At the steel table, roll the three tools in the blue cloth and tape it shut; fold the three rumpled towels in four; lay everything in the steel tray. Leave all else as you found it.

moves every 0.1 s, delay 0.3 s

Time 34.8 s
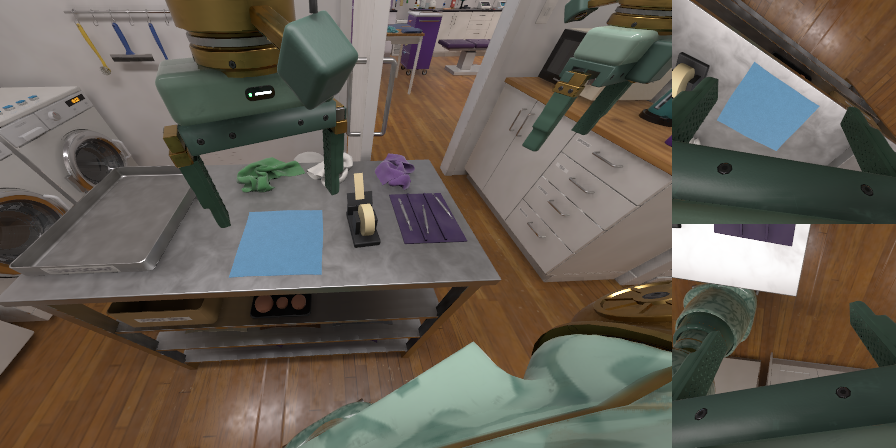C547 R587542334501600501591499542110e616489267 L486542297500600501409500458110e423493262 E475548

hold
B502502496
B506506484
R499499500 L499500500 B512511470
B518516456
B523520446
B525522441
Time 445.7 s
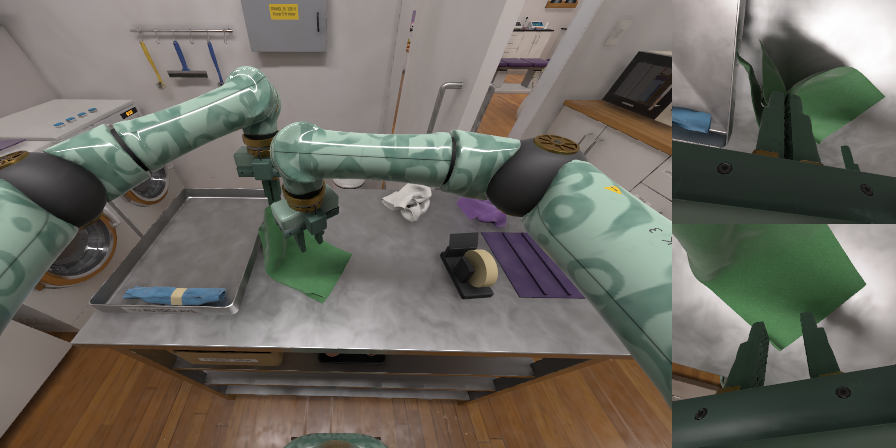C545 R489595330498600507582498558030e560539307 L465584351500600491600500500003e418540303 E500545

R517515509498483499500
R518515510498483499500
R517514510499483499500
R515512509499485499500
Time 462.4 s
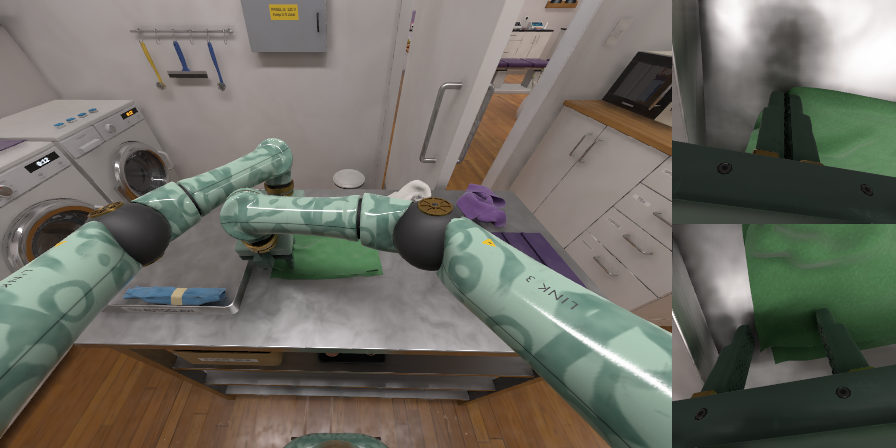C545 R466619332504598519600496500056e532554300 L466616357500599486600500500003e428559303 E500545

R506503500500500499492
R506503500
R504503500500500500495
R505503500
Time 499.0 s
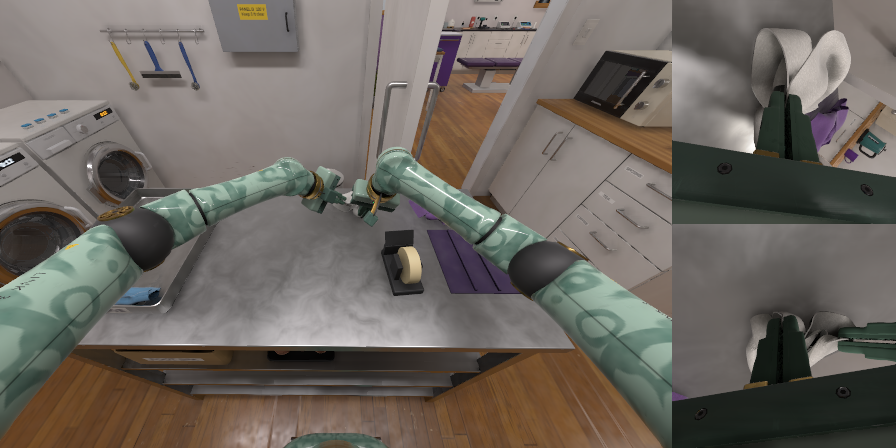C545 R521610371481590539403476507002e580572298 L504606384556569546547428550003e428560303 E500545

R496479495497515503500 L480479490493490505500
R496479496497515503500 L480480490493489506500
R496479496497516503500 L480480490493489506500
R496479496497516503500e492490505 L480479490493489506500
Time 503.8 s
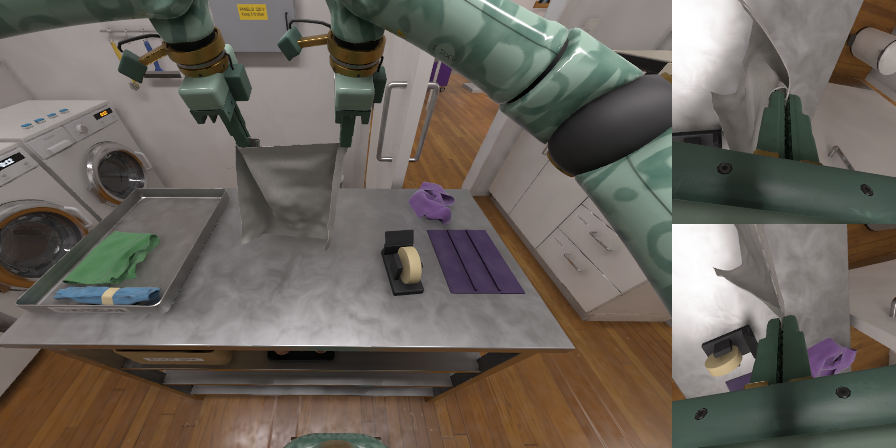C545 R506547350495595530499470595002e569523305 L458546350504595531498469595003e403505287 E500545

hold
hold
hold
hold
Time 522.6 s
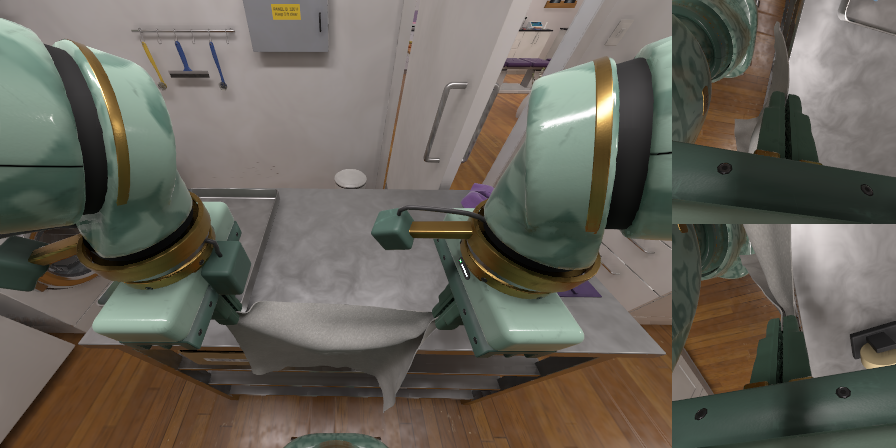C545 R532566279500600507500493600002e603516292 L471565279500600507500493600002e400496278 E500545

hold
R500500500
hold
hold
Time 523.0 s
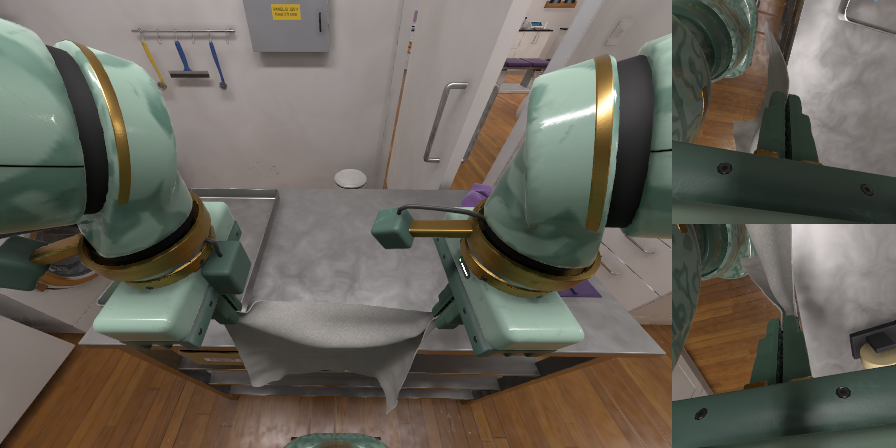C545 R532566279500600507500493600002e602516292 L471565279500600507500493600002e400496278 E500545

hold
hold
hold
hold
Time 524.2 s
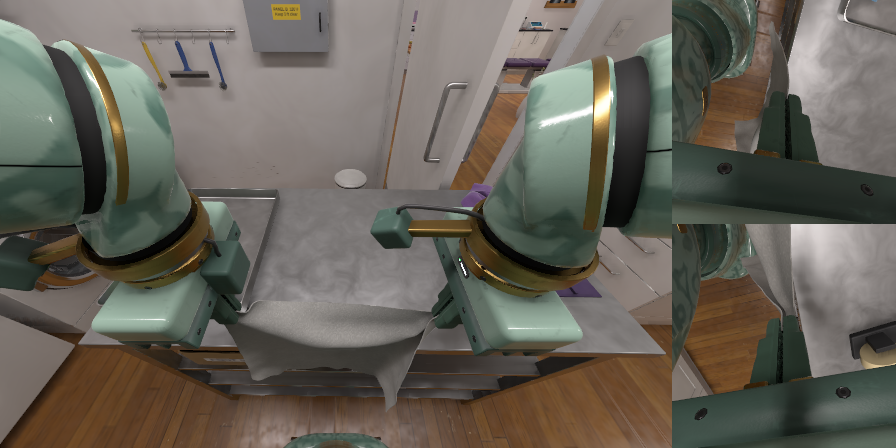C545 R532566279500600507500493600002e603516292 L470565279500600507500493600002e400496278 E500545

R500500500500489499500
R500499500500475498500
R500499499500463498500
R500500499500454497500e494522510
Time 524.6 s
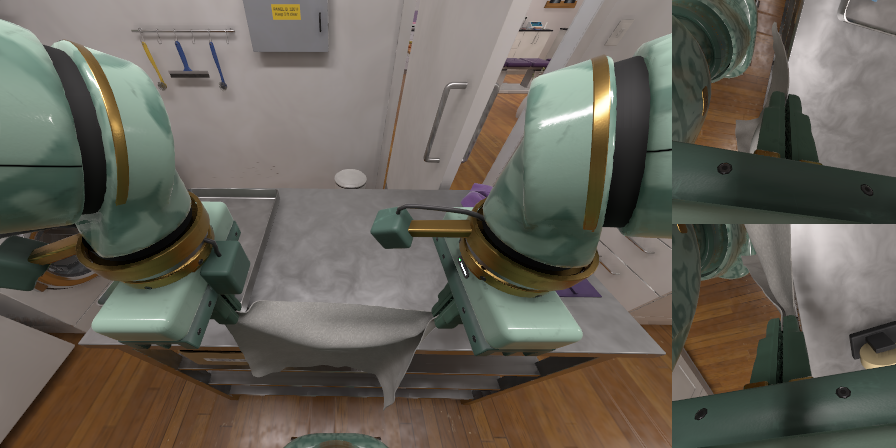C545 R532566279500600507500493600002e603516292 L470565279500600507500493600002e400496278 E500545

R500500499500450496500
R499500500500449496500e495513507
R499500500499448497500e498506502
R500500500499448497500e501502500
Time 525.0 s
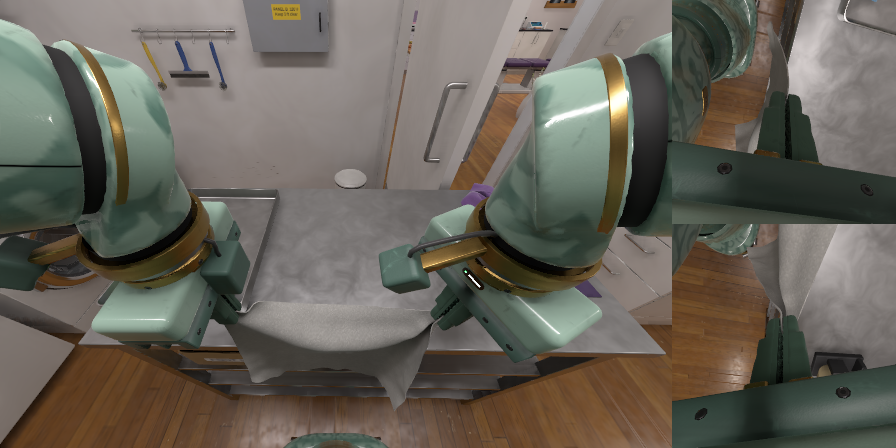C545 R532566279500600507449494586002e601523295 L470565279500600507500493600002e400496278 E500545

R501500499500448497500e500500499
R500500499501448497500e500500500
R500499500500448497500e499501500
R500500500500448496500e500501501
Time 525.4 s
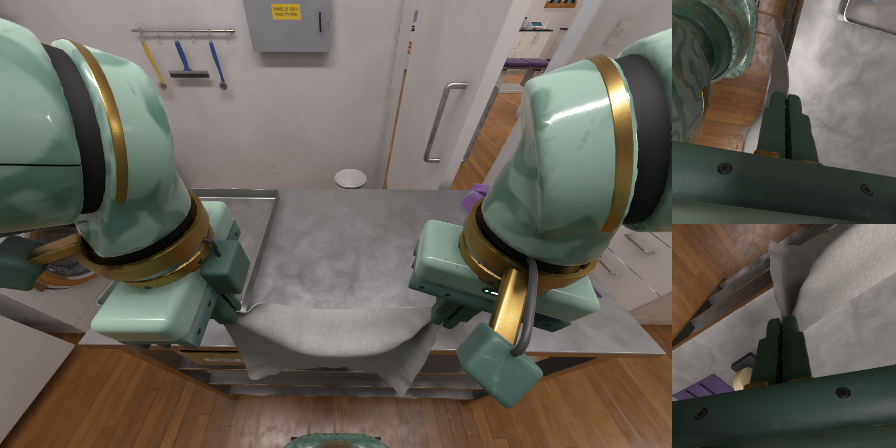C545 R532566279500600506403498524002e600526296 L470565279500600507500493600002e400496278 E500545

R500500500500449496500e500498500
R500499499500451497500e501498499
R500499499499459498500e502500499
R500500499499471498500e501500500
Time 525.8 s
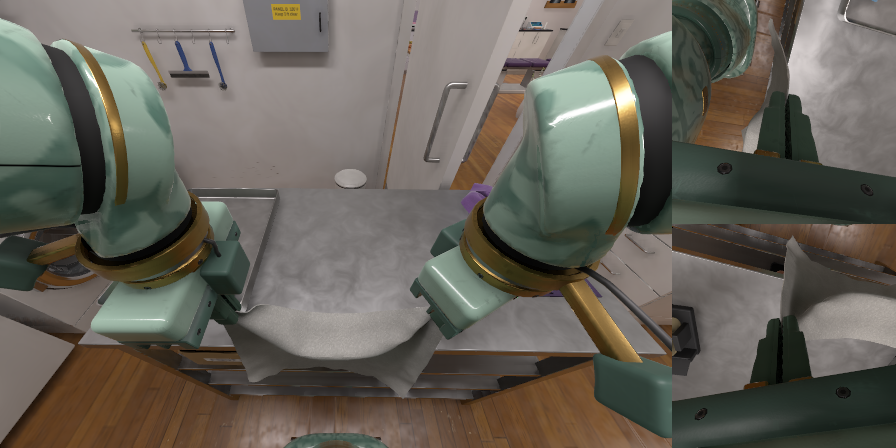C545 R532566279500600507415504447002e600527296 L470565279500600507500493600002e400496278 E500545

R500500500500484499500
hold
R500499499500499500500
hold
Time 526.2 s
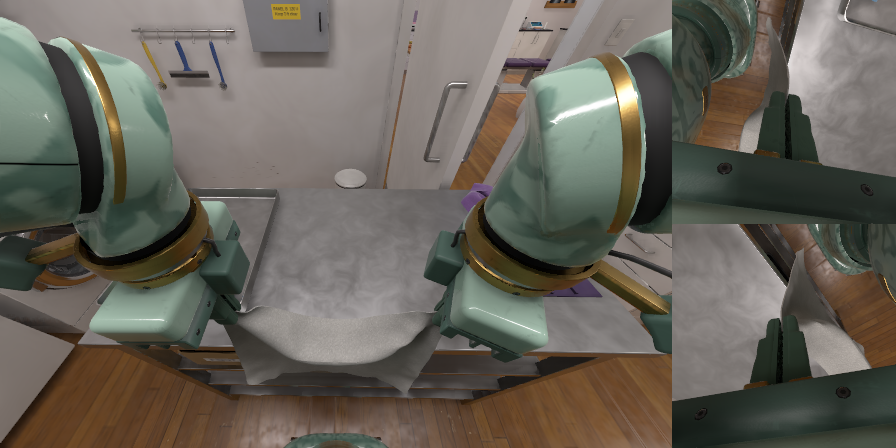C545 R532566279500600507461506408002e600526296 L470565279500600507500493600002e400496278 E500545

R500500500
hold
R502500499
R503499499
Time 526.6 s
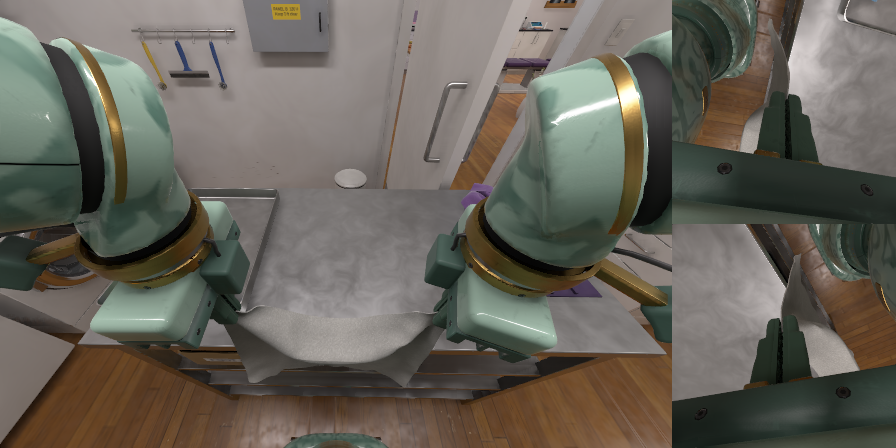C545 R532566279500600507466506406002e600526296 L470565279500600507500493600002e400496278 E500545

R504499500
R505500500
R505500499
R504499499
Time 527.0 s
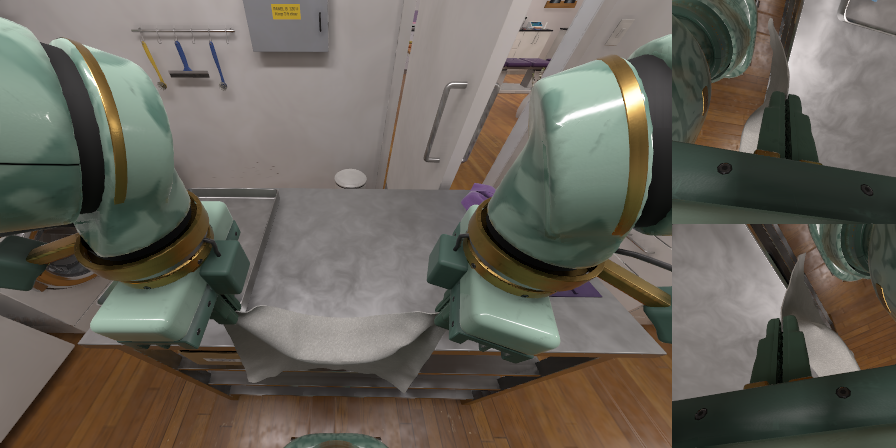C545 R533566279500600507465506406002e601526296 L470565279500600507500493600002e400496278 E500545

R504499500500499499500
R504499501
hold
hold
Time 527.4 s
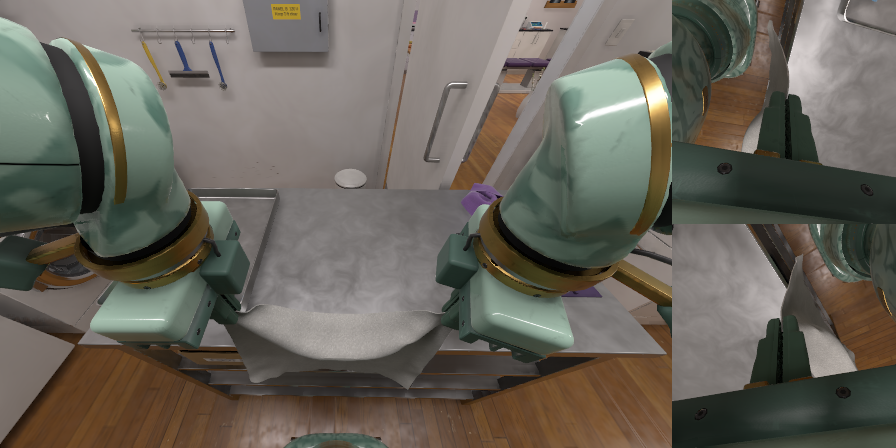C545 R535566279499600507465506406002e603527294 L470565279500600507500493600002e400496278 E500545

R500500499500500500500
hold
hold
hold
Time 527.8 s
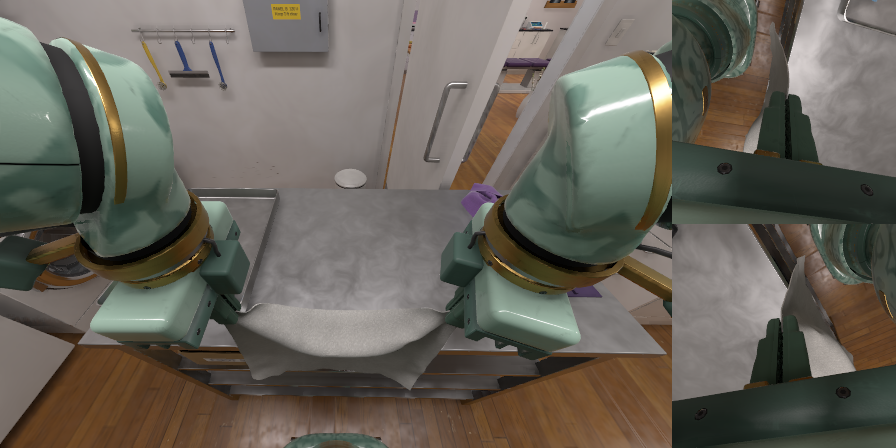C545 R536566279500600507466507406002e604527294 L470565279500600507500493600002e400496278 E500545

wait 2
R500501502 L500501503
R500502506 L500503506
R501505511 L499506511
R501508516 L499508516
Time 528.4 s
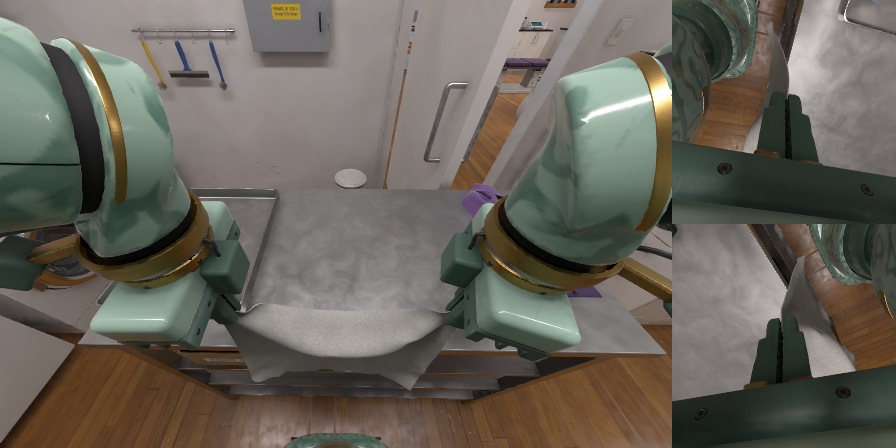C545 R536566279500600507466506406002e604527294 L470565279500600507500493600002e400496278 E500545

R500511520 L499511520501500500500
R500512523 L499512523
R501512523501500501500 L499512524
R501512524 L499512525
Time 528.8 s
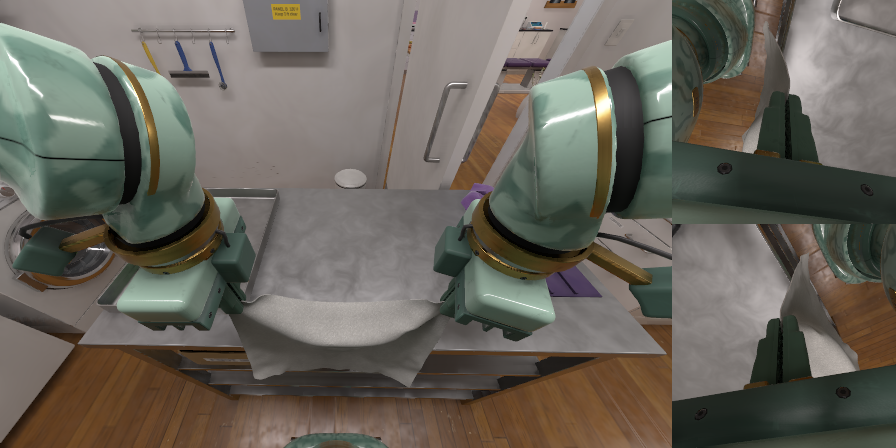C545 R536568284500600506466506406002e605531294 L470568284500600506500494600002e400499280 E500545

R500511525 L499512525501500500500
R500511525 L500511525
R500511525502500500500 L500511525502500500500
R500510525 L500510525
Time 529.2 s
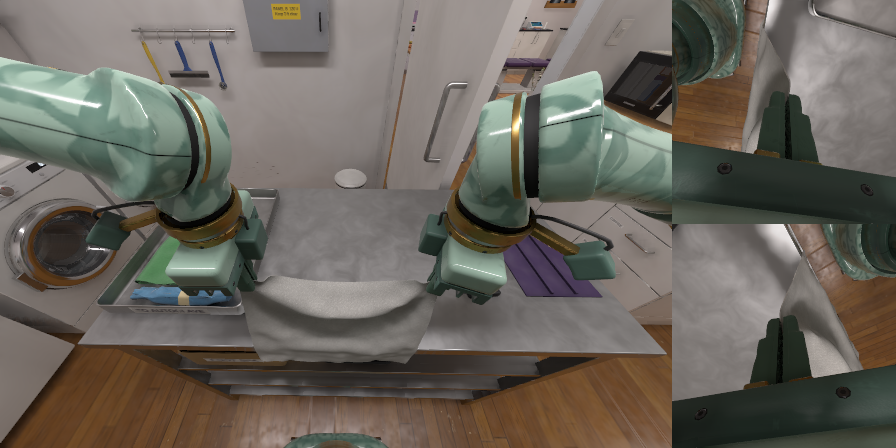C545 R536574294500600507466506406002e606539294 L470573294500600507500493600002e399505285 E500545

R499510525502499500500 L500510525502500500500
R499510525502499501500 L501510525
R499510526502500501500 L501510525
R500509527503500500500 L501510525502500500500
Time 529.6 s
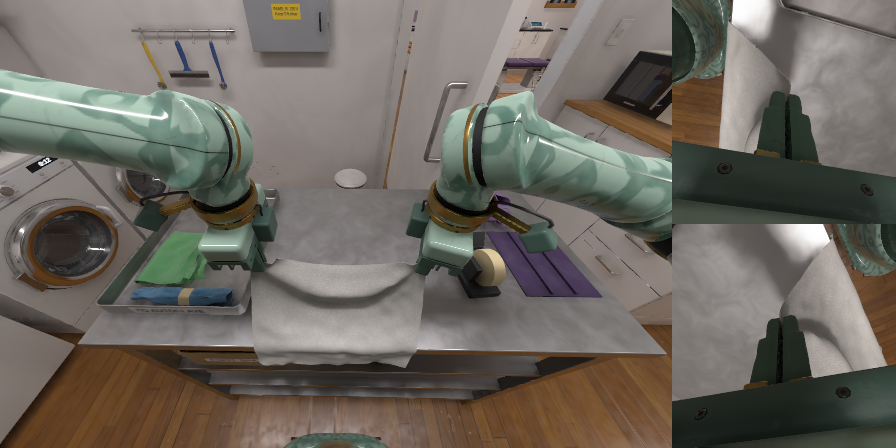C545 R537579306500600508465507406002e605545294 L469578306500600508500492600002e400511288 E500545

R499507527503500500500 L500508526503500499500
R499506527503500500500e491515502 L500506527503500499500
R499504527504500500500e490515502 L500505527503500500500
R500503528505500501500 L501504527504500500500
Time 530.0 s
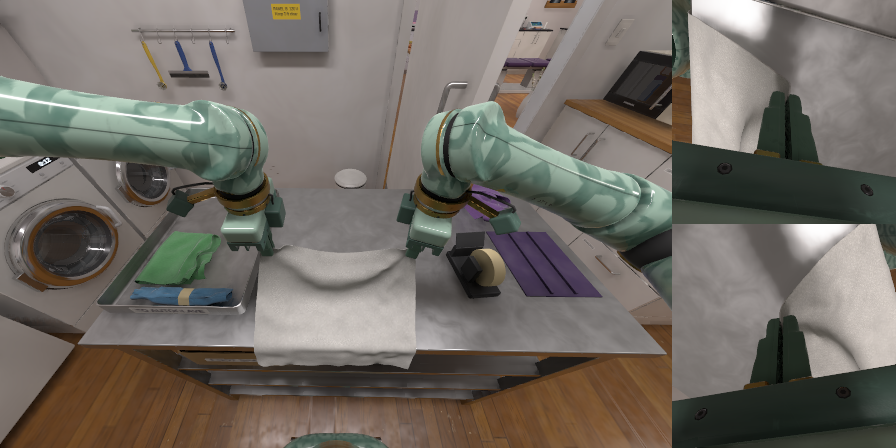C545 R537584317500600510466509406002e603552294 L469583317499600510500490600002e402516292 E500545

R499502529505500501500 L501503527505500500500
R499502529504500500500 L500503527504500500500
R499502529505500500500 L500503528504500500500
R499501529505500500500 L500502529504500500500
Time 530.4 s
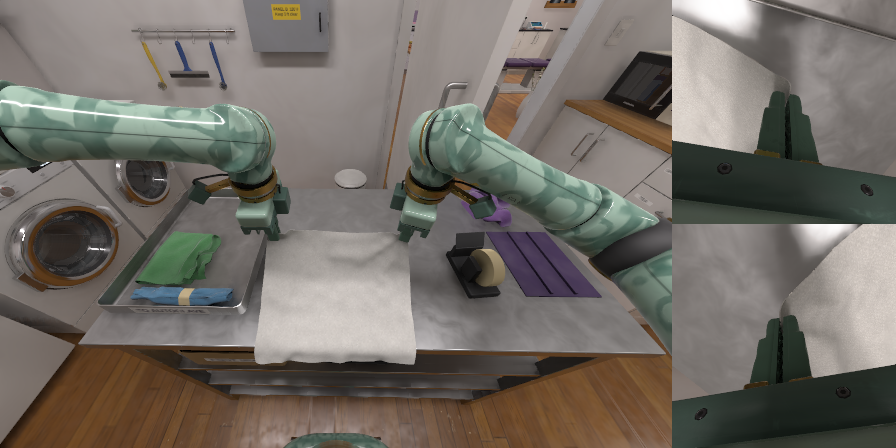C545 R537587330500599514466513407002e599558295 L469586330500599514500486599002e404520294 E500545

R499500529505500500500 L501501528505500500500
R499500529506500500500 L501501528505500499500
R499499529506500501500e482514503 L500500528505500499500
R499498529506500501500 L500499528506500500500
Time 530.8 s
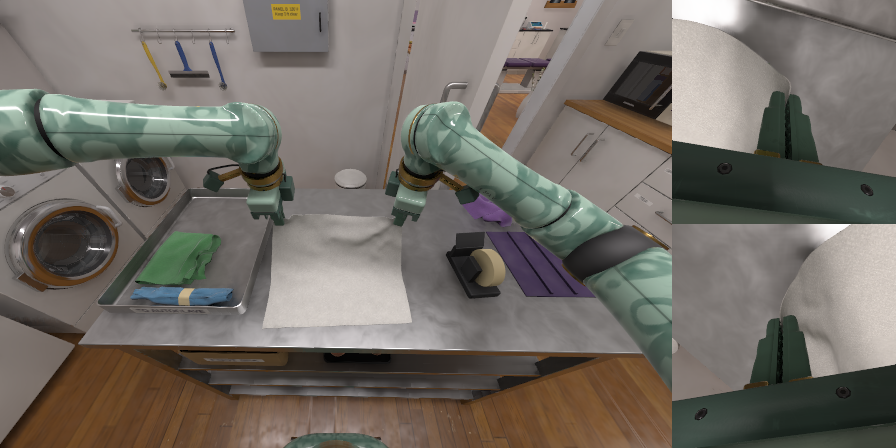C545 R537589343500598519466518408002e594562297 L469587343499598519500481598002e408523297 E500545

R500498526506500500500 L500500525505500500500
R500498522505500500500 L501499521505500500500
R499498515504500500500 L501499515e506500502
R499498509503500500500 L500499509502500500500
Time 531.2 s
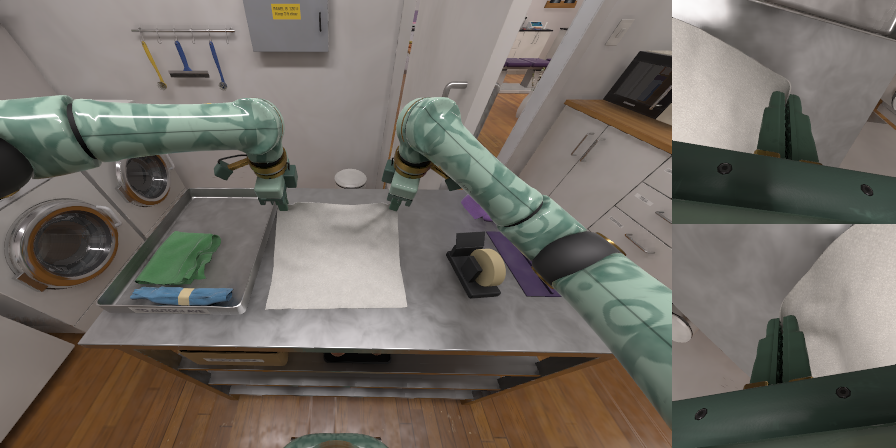C545 R537589355500597525465524409002e586567298 L469588355500596526500474596002e411526299 E500545

R499497504
R499498501
L500499500
hold
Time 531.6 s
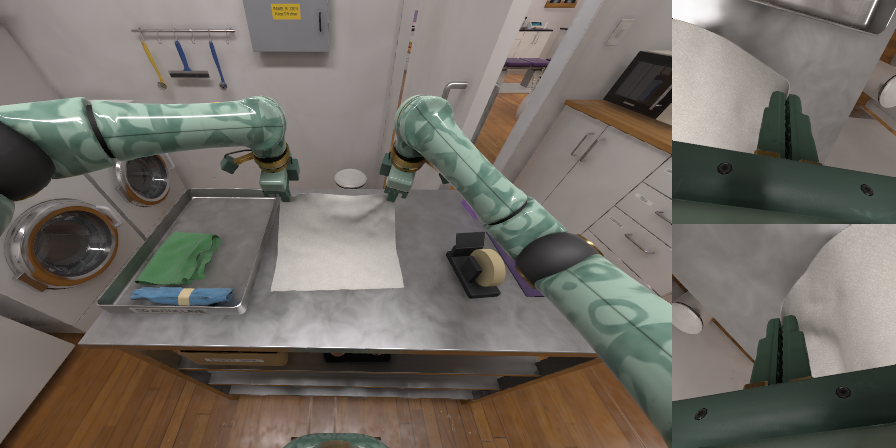C545 R537589362500595530466528410002e582568299 L469588363500595531500469595002e414527301 E500545

hold
hold
R500499497501499500500 L500499497
R500499495 L500499494
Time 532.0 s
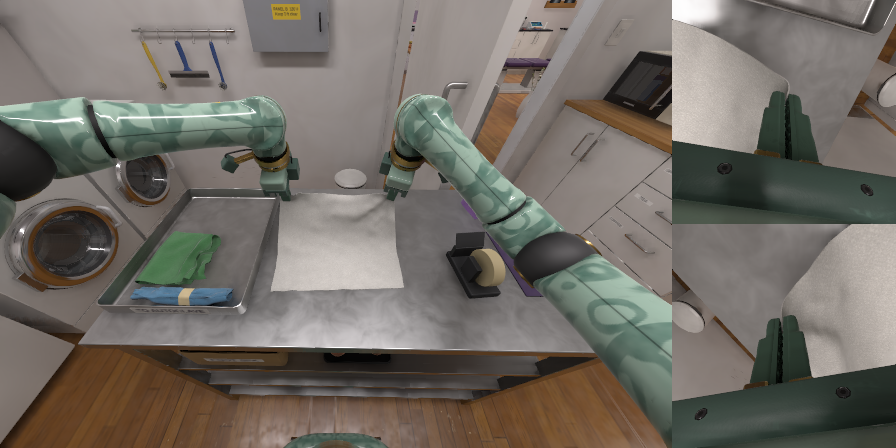C545 R537589363500595530465528411002e581568299 L469588363500595531500469595002e414527301 E500545

R501500491499498499500 L500498489
R501501486498497499500 L499498485499500500500
R501501483499497499500 L499498481498500500500
R501501482499497498500 L499498479
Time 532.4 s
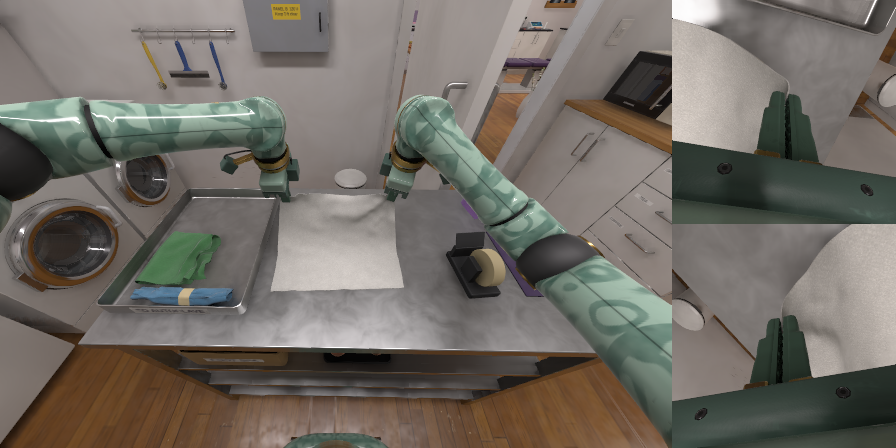C545 R537589361500595531467529410002e582569299 L469587361500595531500469595002e414527300 E500545

R501501481498496499500 L499499478499500500500
R501502481498497499500 L499500479498500500500
R500503481499498499500e509503496 L500501479
R501504481e509503495 L500502479
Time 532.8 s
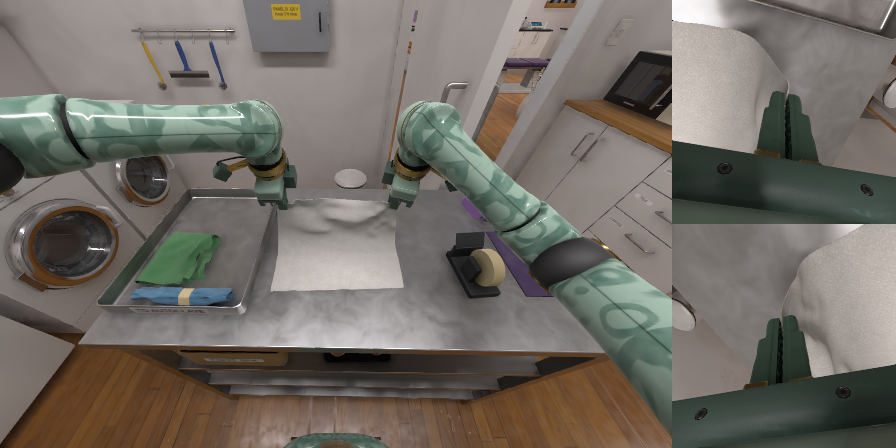C545 R537589354500596530472528408002e587569297 L469587353500595530500470595002e410525298 E500545

R501505481499499500500e510502495 L499504479
R500504480e510501495 L499505479
R500506481e509502494 L499506480
R501507482500500500500e509503494 L499506481500501500500
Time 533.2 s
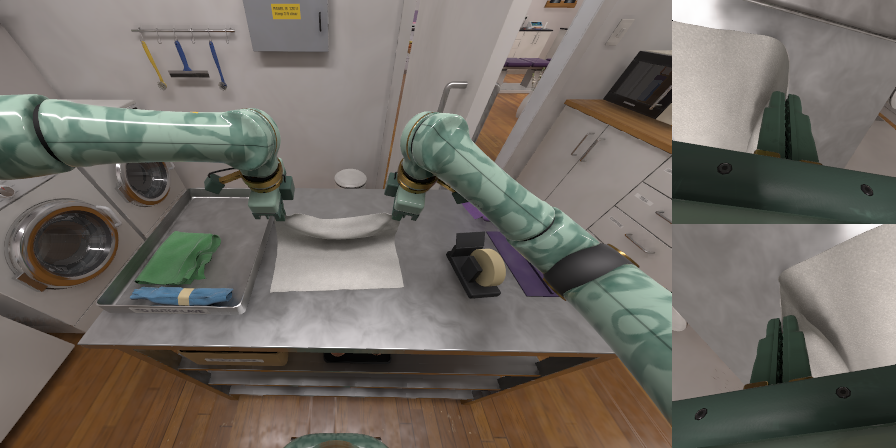C545 R537591346500596529474528407002e591570295 L469588344500596528500472596002e406524296 E500545

R501508482501500500500e508506493 L500508481501501500500
R501509483502500500500 L500510482502500500500
R500511484502500500500 L499510483502500500500
R500512484502500500500 L499511483502500500500
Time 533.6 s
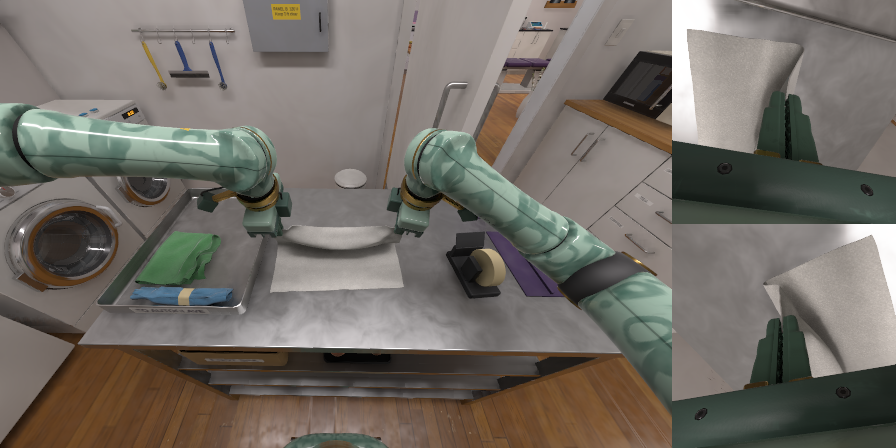C545 R538593338500596529474528407002e596571292 L469591335500596529500471596002e403523295 E500545

R500512485502500500500 L500512484503500500500
R500513487502500500500 L500513486503500500500
R501514488503500499500 L499515487503500500500
R501514489504500499500 L499516488503500499500
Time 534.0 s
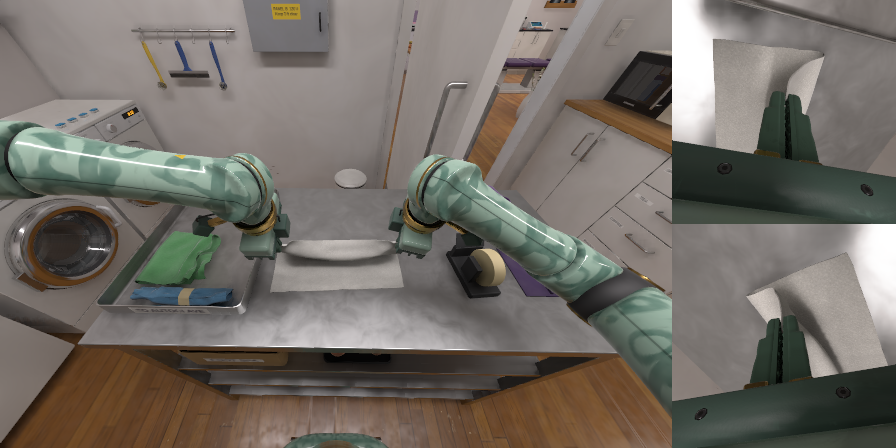C545 R538598331500595532474531409002e599575288 L469596328500595532500468595002e401525294 E500545

R500515490504500500500 L500516488503500500500
R500516491503500500500e500519484 L500516489504500500500
R500516492503500500500 L500517490503500500500
R499515493503500500500 L500517491503500500500
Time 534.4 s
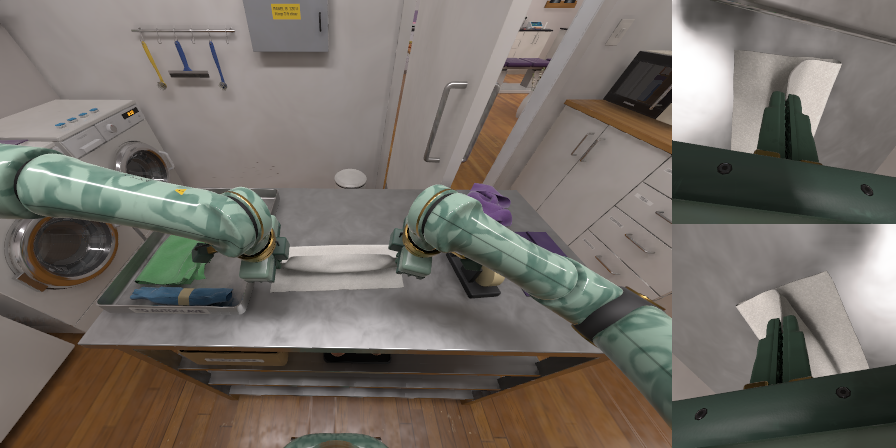C545 R538605326500593537474536410002e601580284 L468603322501593536500464593002e400529294 E500545

R499514494503499500500 L500516492503500500500
R500512495 L500514494
R500509496502500500500 L500510496501500500500
R500505498 L500506498501500500500
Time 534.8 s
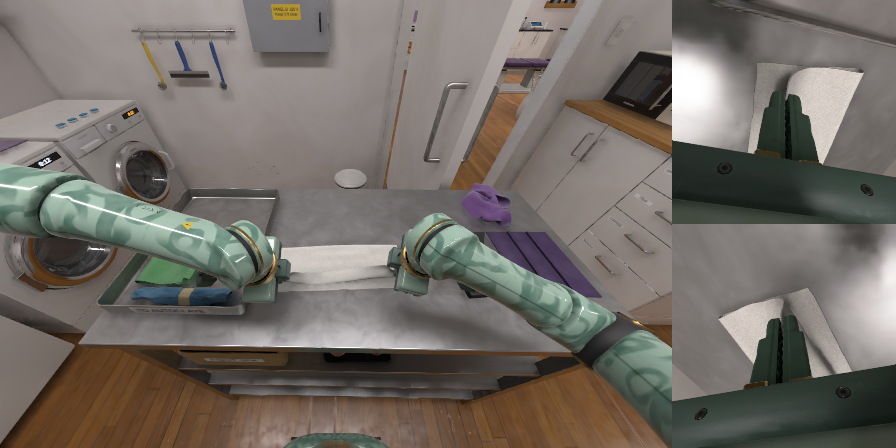C545 R538612323500591541474540412002e601588277 L468611318500591541500459591002e401534295 E500545

R500502499
L500500499
hold
hold
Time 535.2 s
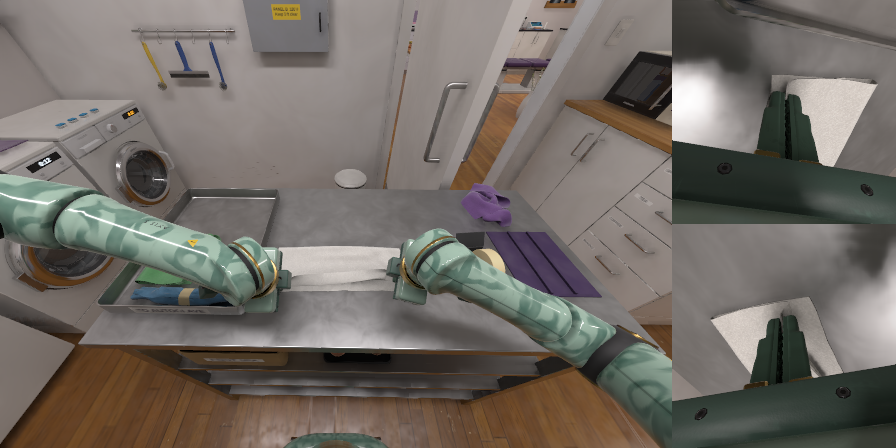C545 R538616322500590543475542413002e601591274 L468615317500591542500458591002e402538296 E500545

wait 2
L500499500501500500500
R501498499501500500500 L499498500
R501496499502499500500 L499496500502500500500
R501495499503499500500 L499494500503500500500
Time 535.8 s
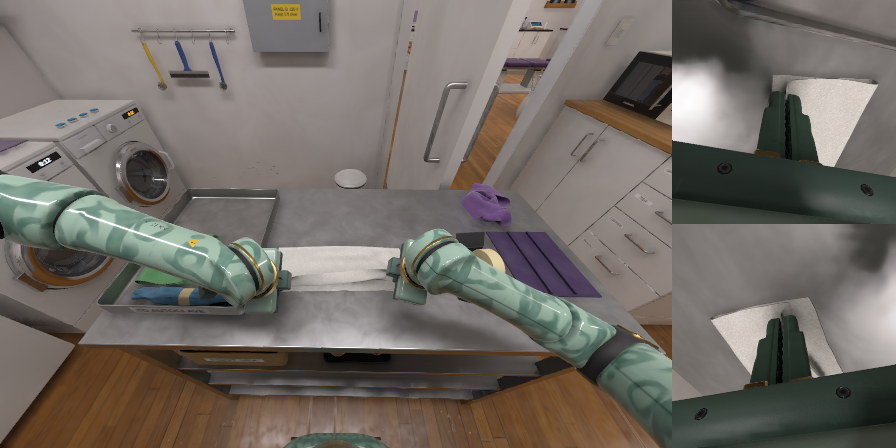C545 R538616322500590543475542413002e601591273 L468615317500591542500458591002e402538296 E500545

R501494499503499500500 L499494500504500500500
R501494499503499499500 L499494500504500500500
R500494499504499499500 L499494500504500500500
R500494499504499499500 L499494500504500500500
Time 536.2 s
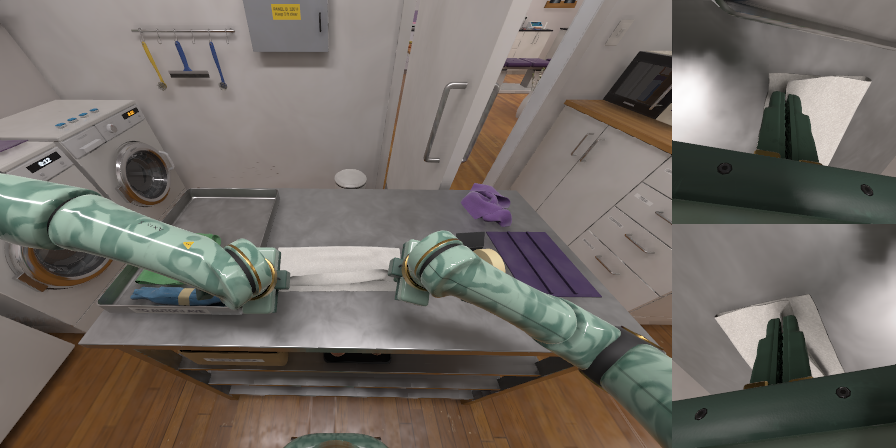C545 R538614321500589546476544414002e602591273 L468613317500589545500455589002e401538296 E500545

R501494499503499499500 L500493500503500500500
R502494499503499500500 L499493500503500500500
R502494499503499500500 L498494500504500500500
R502495499503499499500 L497496500503500500500
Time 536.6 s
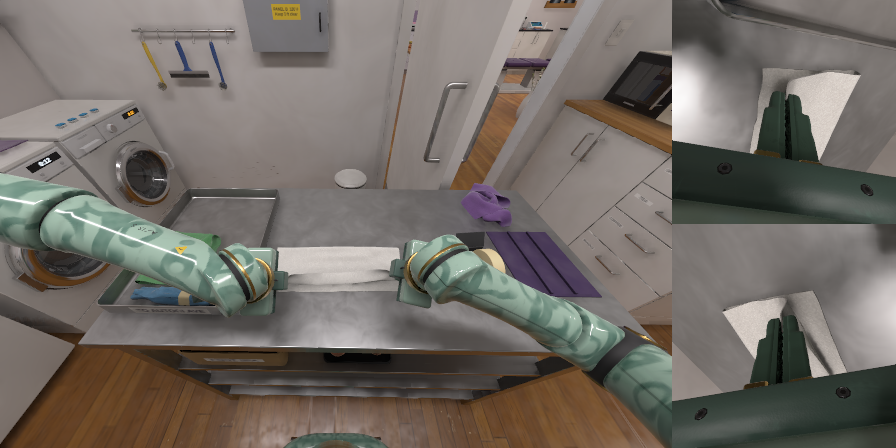C545 R539612321500586550478549416002e603591273 L468611317500586550500450586002e401537295 E500545

R503496500503500499500 L497497500502500500500
R504498500502500500500 L497498500502500500500
R503498500502500500500 L497498500502500500500
R502498500 L497499499
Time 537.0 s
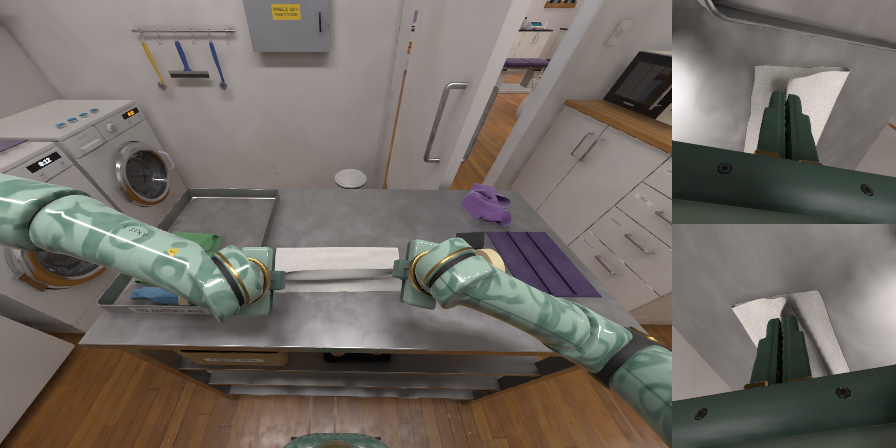C545 R539610321500584554479553418002e604590272 L467609317500584554500446584002e400536295 E500545

L498499499501500501500
hold
R502500499 L499500500
Re499503497
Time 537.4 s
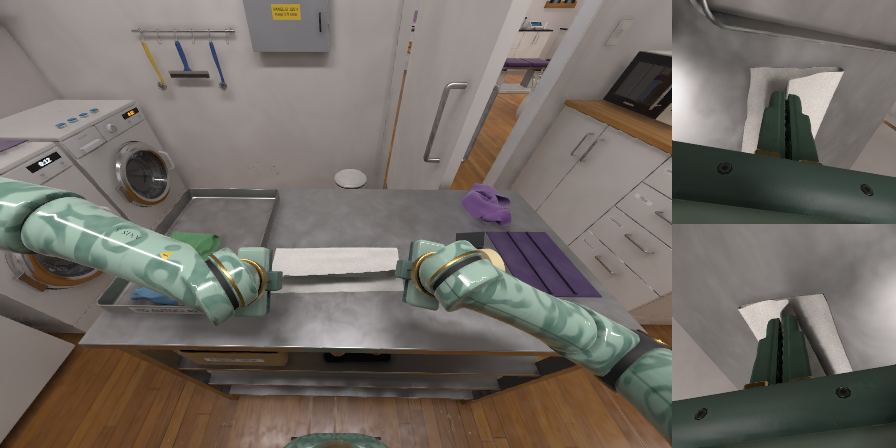C545 R540609321500583556479554419002e605590271 L466608317501583556500444583002e399536294 E500545

hold
hold
R500498502 L499498501
R500495504499501500500 L499495503498499500500
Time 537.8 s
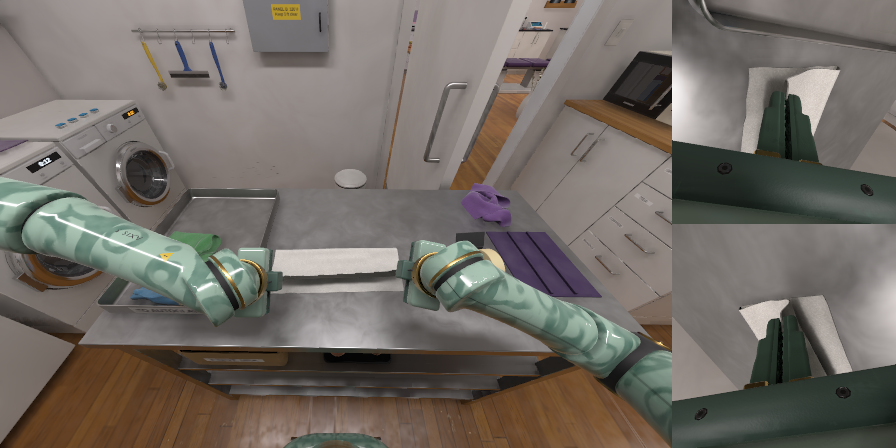C545 R541609321499583556479554419002e605590271 L466608317501583556500444583002e399536294 E500545

R500490507498501500500 L498490507497499500500
R499486509497501500500 L498486511496500501500e498483497
R499483512495502500500 L498483513495500501500
R499481515495502500500 L498481515495499501500
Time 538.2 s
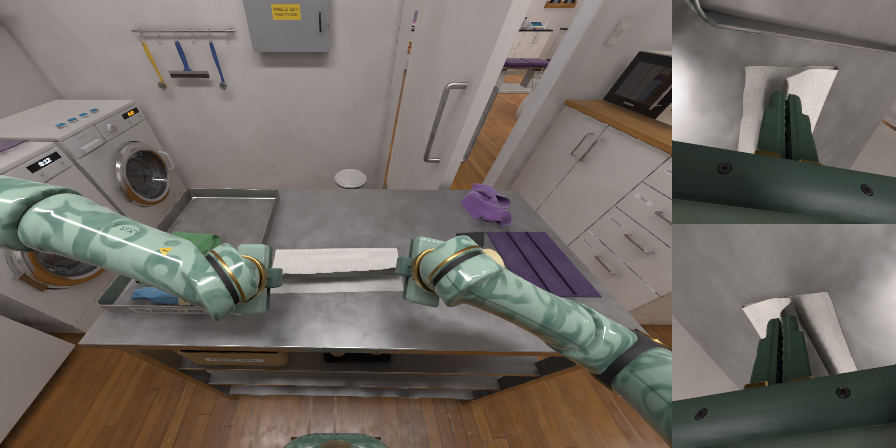C545 R540607322499584555478553418002e605590272 L466607318501584555500445584002e399535294 E500545

R499481517494501500500 L498481517494499501500
R500482517494501499500 L498482518494500500500
R500484519494501499500 L499484519493500500500
R500485520493501500500 L499486521493499500500
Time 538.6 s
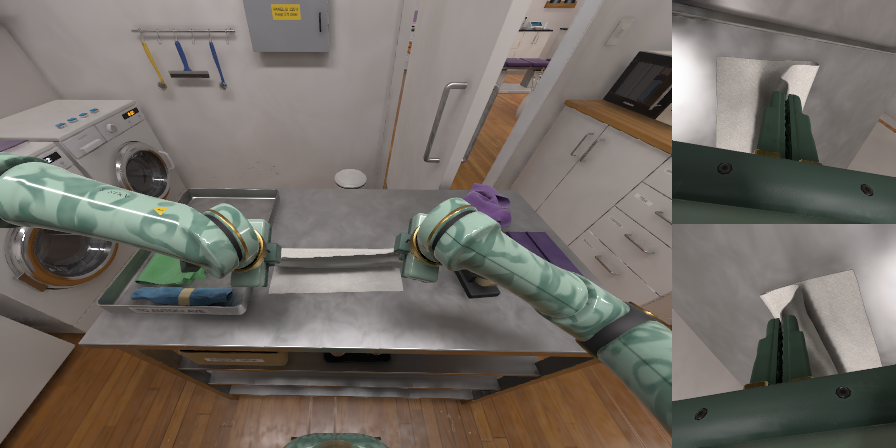C545 R539600328500587549477547415002e602584280 L465599324500587549500451587002e398528292 E500545

R501487522493500500500e490486515 L500487522493500500500
R501488522493500500500e488489514 L500488522493500500500
R500491523494500500500 L500491523494500500500
R500493523495500500500 L500494523495500501500
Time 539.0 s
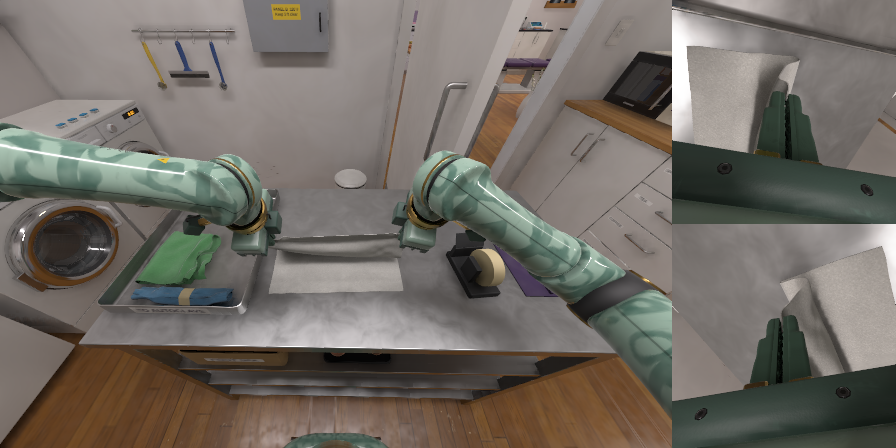C545 R539593336500592539476538411002e599575288 L465593333500592539499461592002e398524292 E500545

R501496519496500500500 L500497518496500501500
R501498511 L500498511497500500500
R501499499 L500499500
R500501488 L499500489501500500500
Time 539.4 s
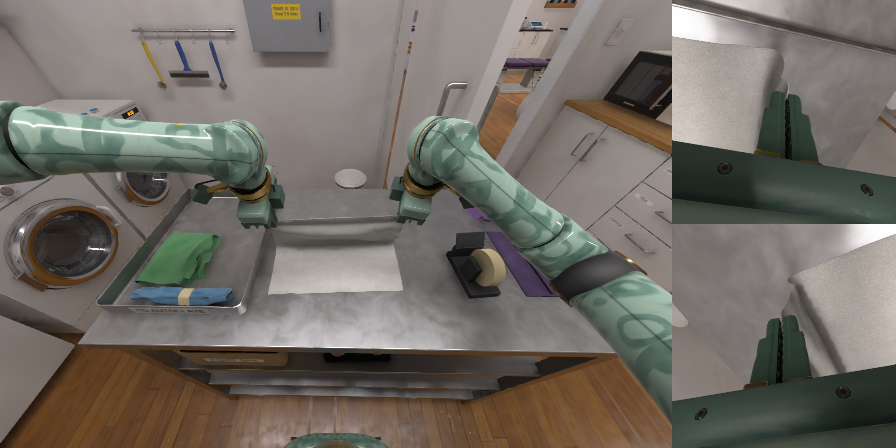C545 R539590346500595531476530408002e594571293 L465589343500595531500469595002e402523293 E500545

R500504481502500499500 L499503481503500501500
R501506477503501499500 L499505477504500501500
R501508475504501500500 L500507476505499500500
R500510476505500500500 L500510476505499500500
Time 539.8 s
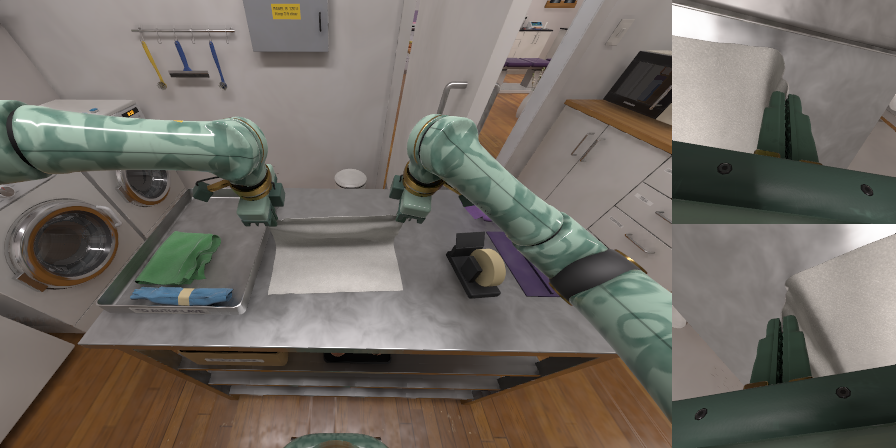C545 R539590345500595531476530408002e593571294 L465590341500595530500470595002e402523294 E500545

R501512479506500500500e507517485 L499512478506500500500
R501514480507500500500 L499514479507500500500
R500516481507500499500 L499515481507500501500
R500517482507500499500 L500516482507500501500
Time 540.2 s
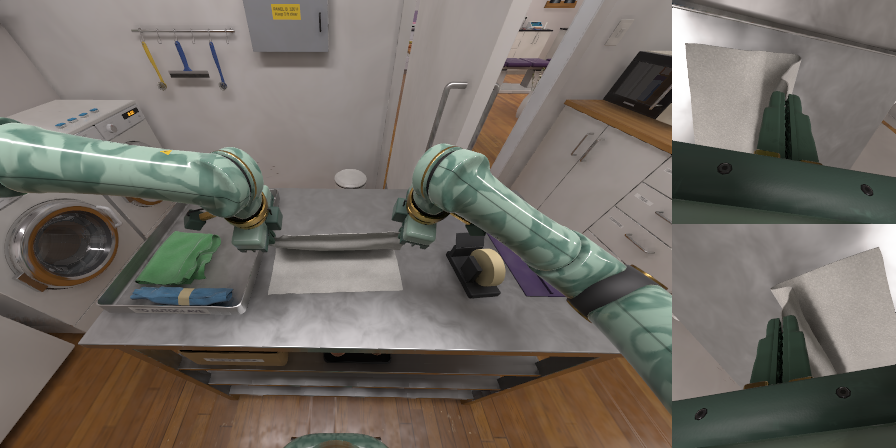C545 R539594335500592538476537410002e599574289 L465594331500592538499462592002e398524292 E500545

R500518484507500500500 L500518483506500500500
R500520484506500500500 L499519484506500500500
R500520486505500500500 L500521486505500500500
R500521488505500500500 L500522487504500500500
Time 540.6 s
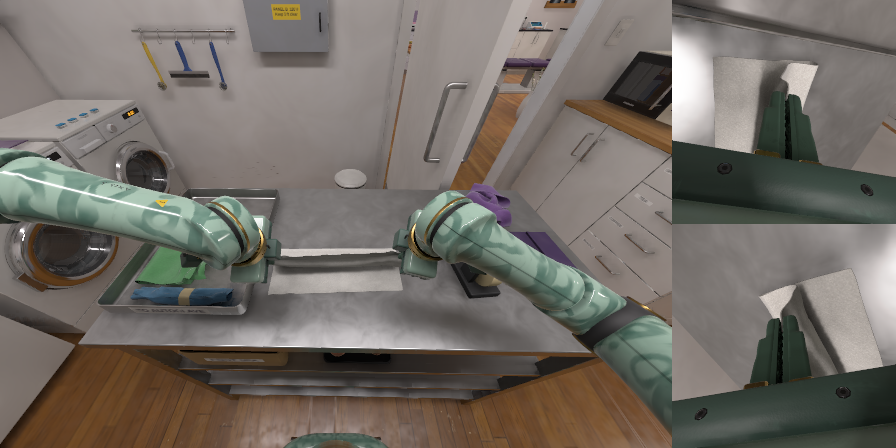C545 R539602327500588548476547415002e601583281 L465601323499588548500452588002e398527292 E500545

R500520490 L500519490503500500500
R500517492502500500500 L500517492503500500500
R501513495 L499513494e505509503
R501508497501501500500 L499507496
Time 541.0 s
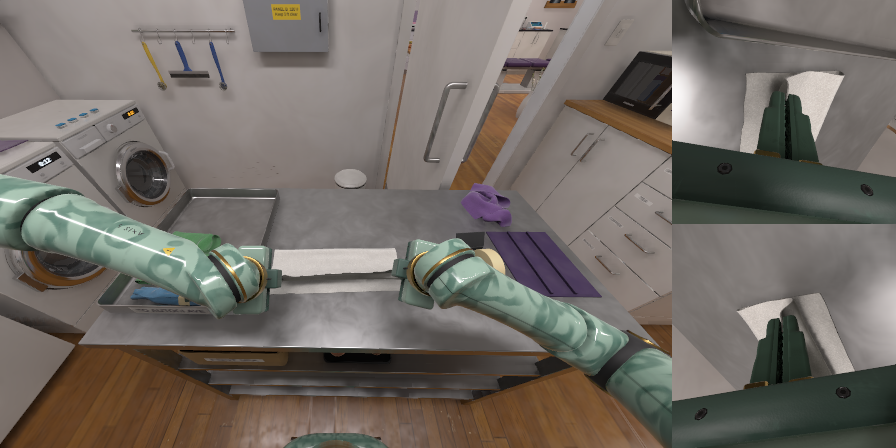C545 R539611321500584554476553419002e603591272 L465610317500584554500446584002e399535294 E500545

R500503498 L500503498
R500500499
hold
hold
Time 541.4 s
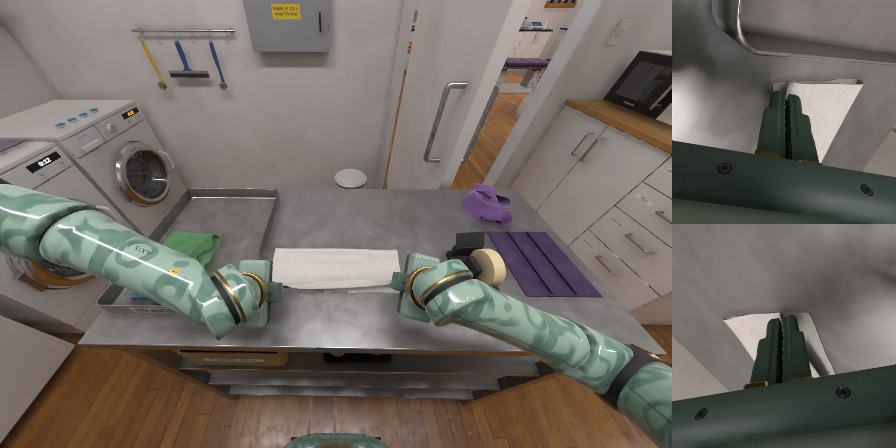C545 R539616319500583556475554420002e605593267 L465615315500583556500444583002e400539295 E500545

hold
R500500500498499500510 L499500500498500500510
R500500499495499499500e497500503 L500500499496500500500
R501500498491499499500 L500500499492500501500
R500500497488498499507 L500500499487500501507
R500500497486497499500 L500500498485500500500
